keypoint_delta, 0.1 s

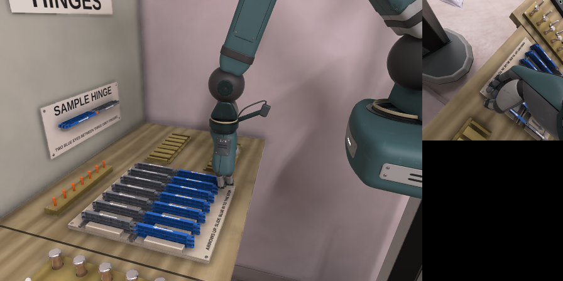R 61 365 609, 16 80 58, -21 60 -77, 15, tips 15 32 124, 24 62 125, 7 62 125. Base. Camera 414, 2 41 91, 100 -4 0

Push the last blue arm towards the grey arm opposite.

R505487498497508489503491511t502519494i499491497m499491496 B500500500
